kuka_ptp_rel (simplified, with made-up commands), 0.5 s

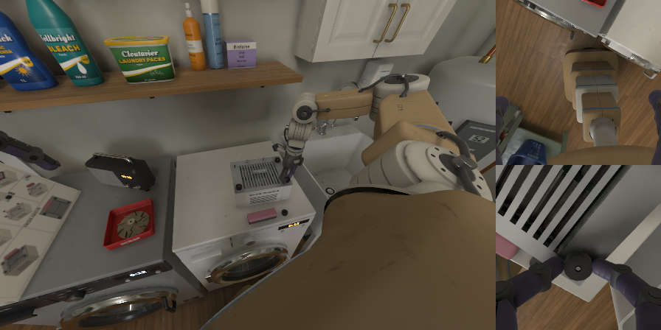R joints 106 80 -122 108 -73 -3 -155, 280 -499 127, 0 0 -100, 4 -100 0, 24, tips 0 -21 146, 0 20 147. L joints 156 -10 -146 72 -35 80 -89, 398 95 486, 0 0 -100, 0 -100 0, 126, tips 0 75 146, 0 -74 147. Torso joints 624. Base. Head -45 44. Camera 73 -61 647, 51 -51 -70, -71 -71 0

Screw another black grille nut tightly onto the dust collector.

R: PTP_REL {A1 -2.44, A2 0.24, A3 2.60, A4 0.15, A5 -0.37, A6 -0.43, A7 54.38}
R: GRIP(4.5)
R: SET_thumb({thumb_x 0.0, thumb_y 29.9, thumb_z -16.2})
R: SET_index({index_x 0.0, index_y -38.3, index_z -25.7})
L: PTP_REL {A1 0.08, A2 0.31, A3 0.26, A4 0.60, A5 -0.11, A6 -0.48, A7 0.06}
SET_torso({t1 1.4})
